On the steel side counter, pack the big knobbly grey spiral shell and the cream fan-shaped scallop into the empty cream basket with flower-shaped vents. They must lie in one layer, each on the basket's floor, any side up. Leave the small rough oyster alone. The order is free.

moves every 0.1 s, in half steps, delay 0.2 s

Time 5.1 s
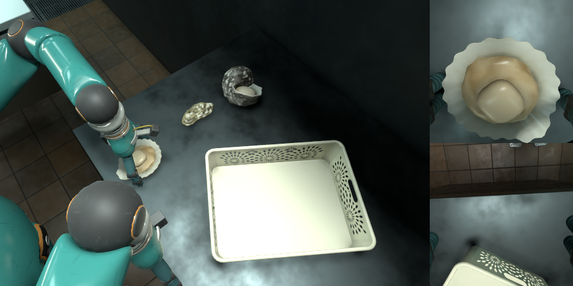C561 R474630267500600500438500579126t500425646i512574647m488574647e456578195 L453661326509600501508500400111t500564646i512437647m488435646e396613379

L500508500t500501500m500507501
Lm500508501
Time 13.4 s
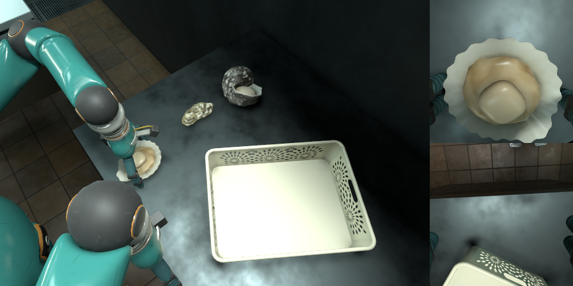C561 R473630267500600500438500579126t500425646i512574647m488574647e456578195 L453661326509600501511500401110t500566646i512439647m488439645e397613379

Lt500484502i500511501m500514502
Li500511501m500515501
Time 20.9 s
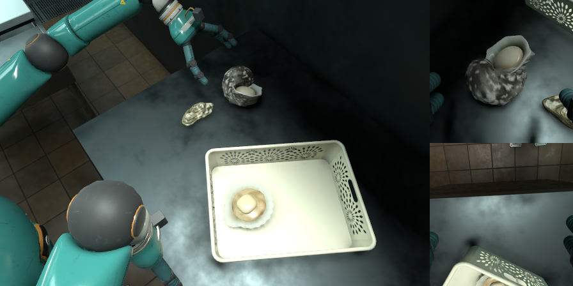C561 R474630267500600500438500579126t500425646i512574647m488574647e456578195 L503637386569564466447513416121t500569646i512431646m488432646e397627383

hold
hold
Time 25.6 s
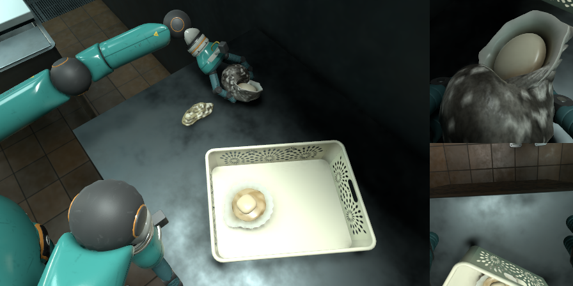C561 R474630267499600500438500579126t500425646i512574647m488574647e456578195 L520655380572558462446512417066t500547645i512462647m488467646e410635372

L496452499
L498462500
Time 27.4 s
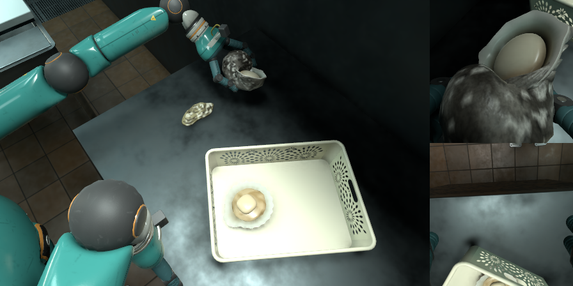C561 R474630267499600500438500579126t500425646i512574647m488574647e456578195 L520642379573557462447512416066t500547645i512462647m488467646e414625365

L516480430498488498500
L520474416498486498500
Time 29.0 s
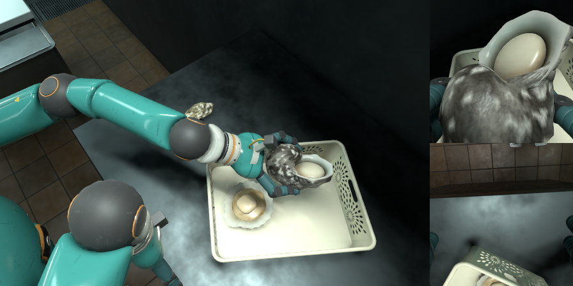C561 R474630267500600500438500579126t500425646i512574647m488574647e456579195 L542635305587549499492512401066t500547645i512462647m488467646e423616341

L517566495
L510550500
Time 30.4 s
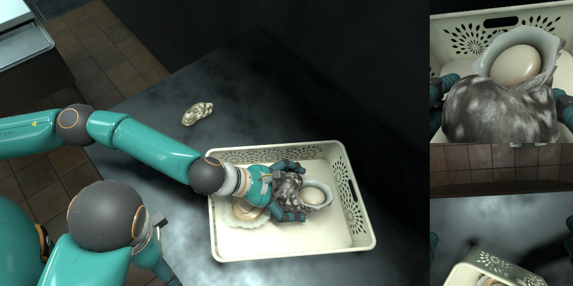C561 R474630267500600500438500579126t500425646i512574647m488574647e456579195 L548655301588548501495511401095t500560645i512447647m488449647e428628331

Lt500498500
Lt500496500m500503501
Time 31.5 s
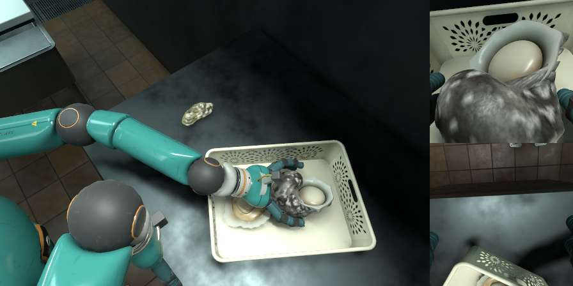C561 R474630267499600500438500579126t500425646i512574647m488574647e456579195 L547656301588548501495511401114t500566645i512435647m488435646e428628332

L447424502499500504500
L438426502500500508500
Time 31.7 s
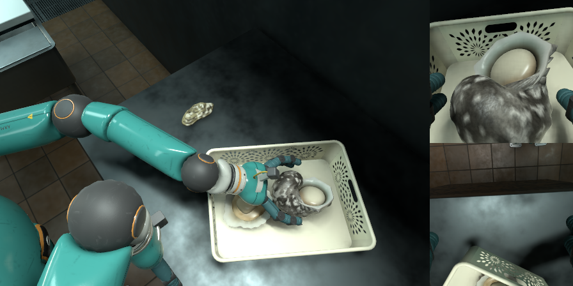C561 R474630267500600500438500579126t500425646i512574647m488574647e456579195 L544650301588548501495511401114t500566645i512435647m488435646e427624336

L428434504500500512500
L421444507499500516500
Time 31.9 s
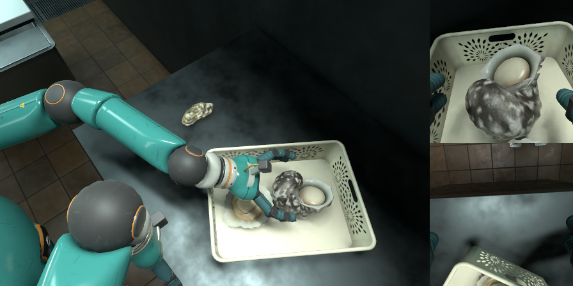C561 R474630267499600500438500579126t500425646i512574647m488574647e456579195 L538642301587549501495511401114t500566645i512435647m488435646e424618340

L419448509499500518500
L415452508500500520500
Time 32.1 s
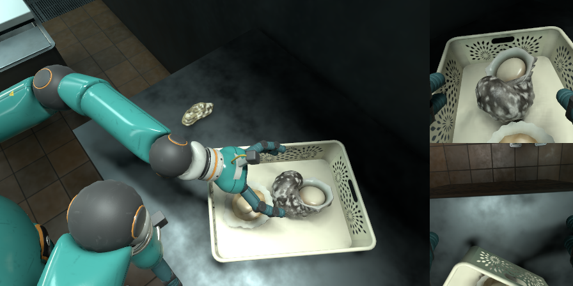C561 R474630267499600500438500579126t500425646i512574647m488574647e456579195 L530634301585552501494511401114t500566645i512435647m488435646e420611345

L413456507500500522500
L413460507500500522500
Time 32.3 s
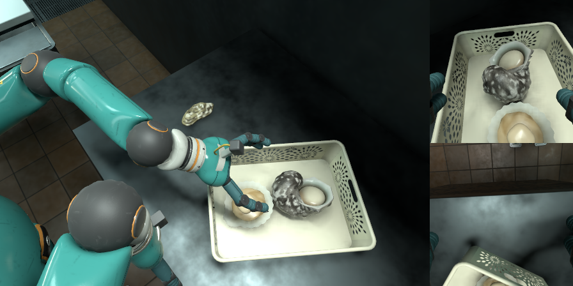C561 R474630267499600500438500579126t500425646i512574647m488574647e456579195 L521629302582557501494510401114t500566645i512435647m488435646e416606349

L411464509500500522500
L411466509500500522500
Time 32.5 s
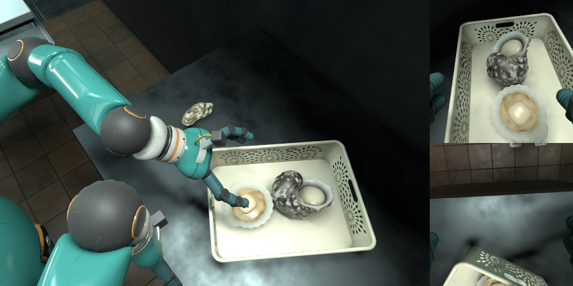C561 R474630267499600500438500579126t500425646i512574647m488574647e456579195 L512624303577563501493510401114t500566645i512435647m488435646e412601352

L415470508500500522500
L423474507498500520500
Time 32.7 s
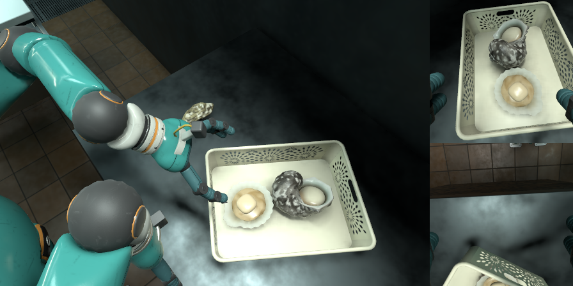C561 R474630267499600500438500579126t500425646i512574647m488574647e456579195 L502620304572569501492510401114t500566645i512435647m488435646e408597355

L440482505499500516500
L460488504500500512500
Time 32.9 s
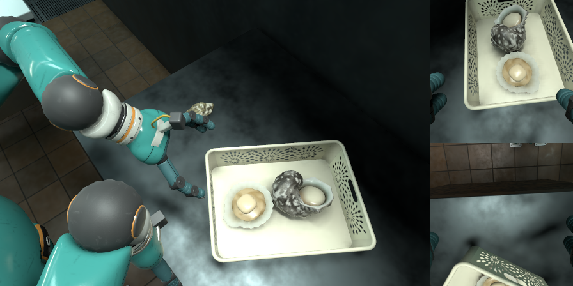C561 R474630267499600500438500579126t500425646i512574647m488574647e456579195 L492616305567575501491509401114t500566645i512435647m488435646e404594358

L481494502
hold
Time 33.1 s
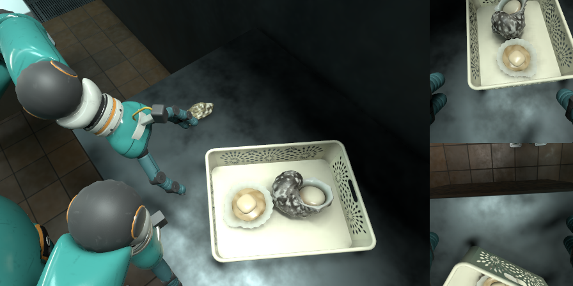C561 R474630267500600500438500579126t500425646i512574647m488574647e456579195 L485614306562578501491508401114t500566645i512435647m488435646e401592359

hold
hold
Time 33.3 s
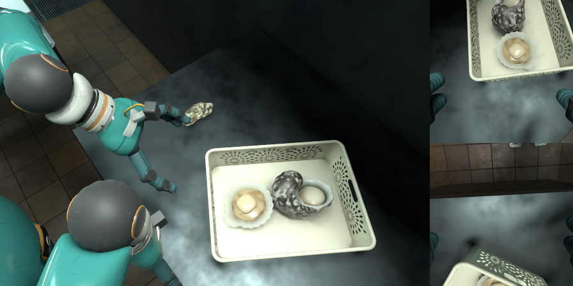C561 R474630267500600500438500579126t500425646i512574647m488574647e456579195 L482614306560580501491508401114t500566645i512435647m488435646e401592359

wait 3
L502498500
hold
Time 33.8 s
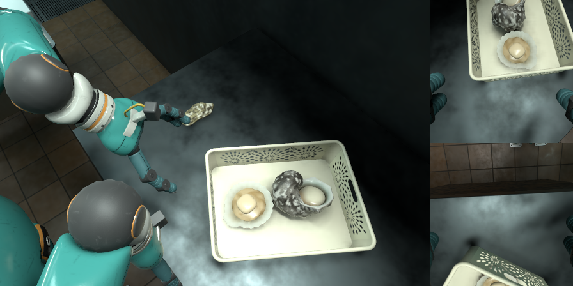C561 R474630267500600500438500579126t500425646i512574647m488574647e456579195 L483614307560580501491508401114t500566645i512435647m488435646e401592359

hold
hold
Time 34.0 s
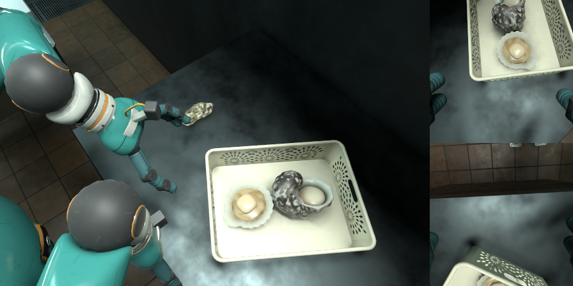C561 R474630267500600500438500579126t500425646i512574647m488574647e456579195 L483613307560580501491508401114t500566645i512435647m488435646e401592359

hold
hold
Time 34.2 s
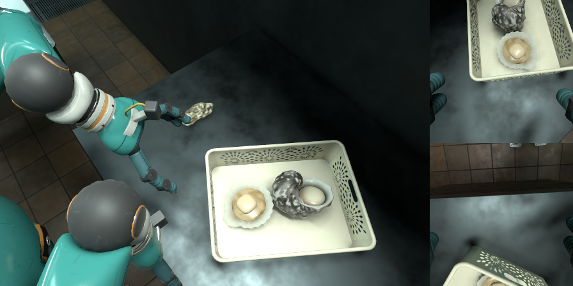C561 R474630267500600500438500579126t500425646i512574647m488574647e456579195 L483613307560580501491508401114t500566645i512435647m488435646e401592359

hold
hold
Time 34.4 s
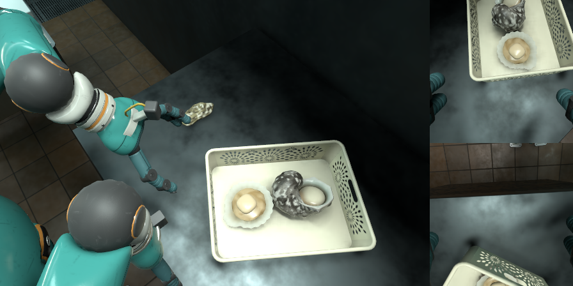C561 R474630267500600500438500579126t500425646i512574647m488574647e456579195 L483613307560580501491508401114t500566645i512435647m488435646e401592359

hold
hold
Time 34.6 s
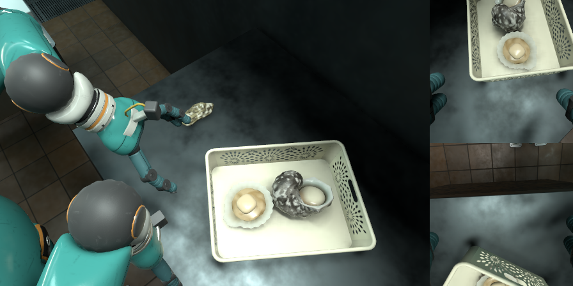C561 R474630267500600500438500579126t500425646i512574647m488574647e456579195 L483613307560580501491508401114t500566645i512435647m488435646e401592359

hold
hold
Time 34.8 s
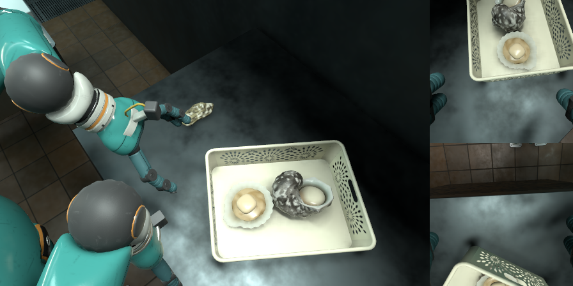C561 R474630267500600500438500579126t500425646i512574647m488574647e456579195 L483613307560580501491508401114t500566645i512435647m488435646e401592359

done
